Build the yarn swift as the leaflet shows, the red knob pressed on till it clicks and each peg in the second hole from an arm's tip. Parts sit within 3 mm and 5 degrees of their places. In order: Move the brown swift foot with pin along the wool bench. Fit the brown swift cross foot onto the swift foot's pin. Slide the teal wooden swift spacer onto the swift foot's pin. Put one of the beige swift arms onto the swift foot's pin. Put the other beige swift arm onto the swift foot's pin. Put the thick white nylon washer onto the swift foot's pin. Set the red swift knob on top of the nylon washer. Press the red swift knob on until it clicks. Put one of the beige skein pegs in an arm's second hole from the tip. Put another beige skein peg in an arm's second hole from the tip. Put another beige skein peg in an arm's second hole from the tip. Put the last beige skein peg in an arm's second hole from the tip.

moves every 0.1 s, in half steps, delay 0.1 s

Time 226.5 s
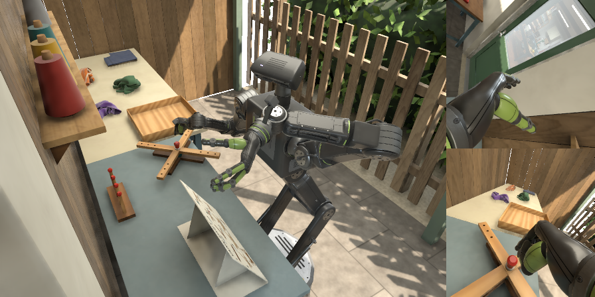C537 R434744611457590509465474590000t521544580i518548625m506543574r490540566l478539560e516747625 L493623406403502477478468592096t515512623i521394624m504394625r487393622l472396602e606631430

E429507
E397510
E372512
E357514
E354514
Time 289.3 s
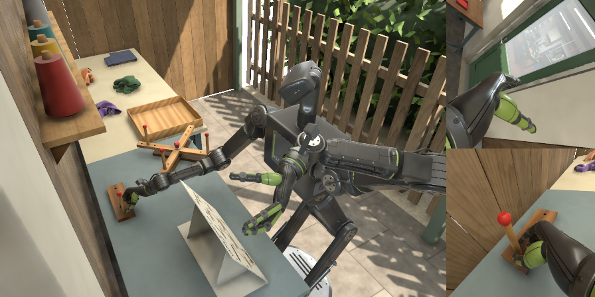C537 R383775509449569449429500571013t515528624i515568625m507543574r490540566l478539559e493744554 L510623373403502478478468592096t515512623i521394624m504394625r487393622l472396602e623631398

hold
Rt500504500i500496500
Rt500505500i500496500
Ri500496500
Rt499500499i500496500
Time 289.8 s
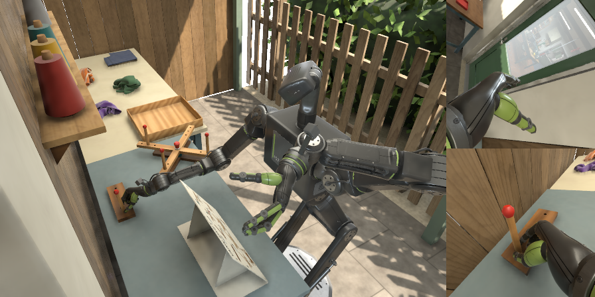C537 R383775509449569449429500571006t516532625i516563625m507543574r490540566l478539559e493744553 L510623373403502478478468592096t515512623i521394624m504394625r487393622l472396602e623631398

Rt500504499i500498500
Rt500510497i501493498m500500498r500500498l501500499
Rt502515496i502489496m500500497r500500497l501500497
Rt501516495i502487495m500500497
Rm500500497r500500497l501500497
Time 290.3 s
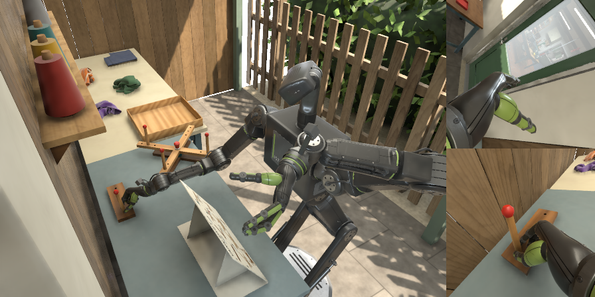C537 R383775509449569449429500571003t515534624i516561625m507544572r490540564l479539557e493744553 L510623373403502478478468592096t515512623i521394624m504394625r487393622l472396602e623631398

Ri502487496m500500497r500500497
Rm500500497l500500498
Rm500500497r500500497l500500498
hold
R501500502m500500497r500501497l500501498
R501494502
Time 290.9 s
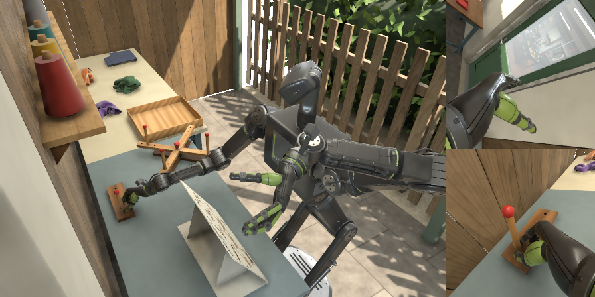C537 R383775509449569449429500571003t515534624i516561625m507544567r491540559l479539554e493744553 L510623373403502478478468592096t515512623i521394624m504394625r487393622l472396602e623631398

R501486502t502515495m500500497
R501478502r499501498l500501499
R501472504
R502460512m500501499r499501499l500501499
R504452526500502500500
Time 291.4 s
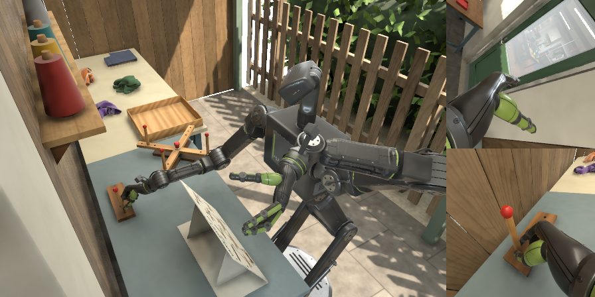C537 R383770509449569449429500571003t515535624i516561625m507544564r490542556l478541552e492743554 L510623374403502478478468592096t515512623i521394624m504394625r487393622l472396602e623631398

R507446553500506500500e498490544
R509446578503510501500e501488559
R510448593503510501500
R511450594500510500500
R511450594501510502500
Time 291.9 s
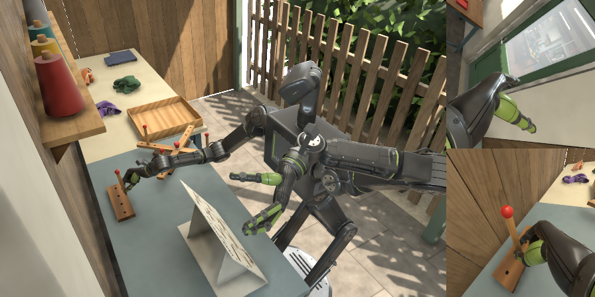C537 R385756525446570454434499575003t515535624i516561625m507545563r490542556l478542551e493741567 L510623374403502478478468592096t515512623i521394624m504394625r487393622l472396602e623631398

R512450594503510501500
R513450596503510501500
R513452596503510501500e512474560
R520462597503512501500e519474561
R527472599503512501500
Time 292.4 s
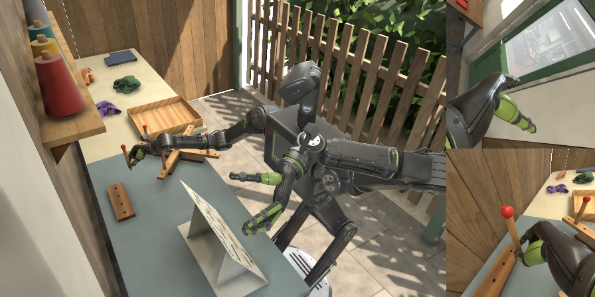C537 R388743549441570459441497580003t515535624i516561625m507545563r490542556l478542551e496736583 L510623374403502478478468592096t515512623i521394624m504394625r487393622l472396602e623631398

R538486599503512501500
R544496599503512501500
R546500598503512501500
R546500598503514501500e556492545
R546502598503514501500e556492539
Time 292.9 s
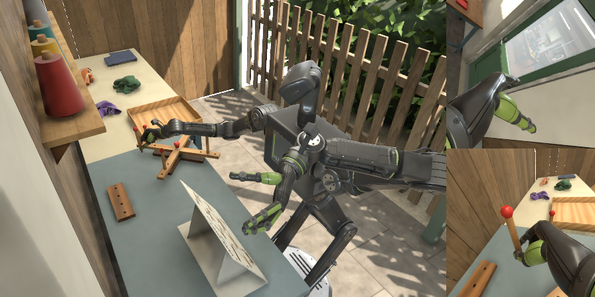C537 R396738576436570468450495586003t515535624i516561625m507545563r490542556l478542551e509733598 L510623374403502478478468592096t515512623i521394624m504394625r487393622l472396602e623631398

R547502600503514501500e555498531
R548502597503512501500e554502522
R547502595503512501500e551502517
R552504596503514501500e552502512
R555510593504514500500e555506509
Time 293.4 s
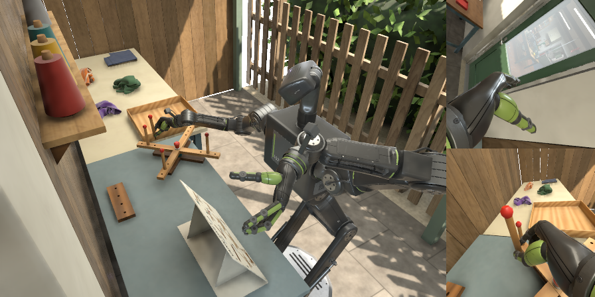C537 R409738606432570477462492592003t515535624i516561625m507545563r490542556l478542551e524732606 L510623374403502478478468592096t515512623i521394624m504394625r487393622l472396602e623631398

R563520585504514500500e559510503
R569526579503512501500e564512499
R570528576503512501500e564512495
R572528575503512501500e562510493
R572530575503512501500e559506492
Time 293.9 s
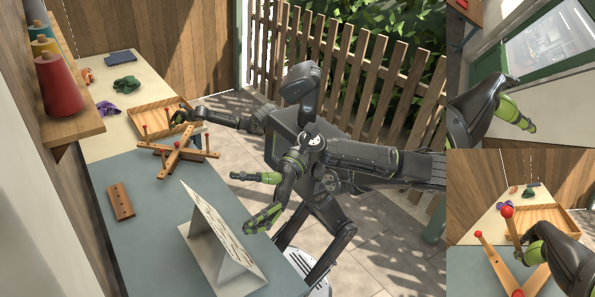C537 R426743630429570487473490596003t515535624i516561625m507545563r490542556l478542551e541735607 L510623374403502478478468592096t515512623i521394624m504394625r487393622l472396602e623631398

R571532573503512501500e555502492
R565534569503512501500e548502492
R558540561503510501500e541504489
R541546540503506501500e525508486
R520544518502504499500t503514495r500501499e512510487
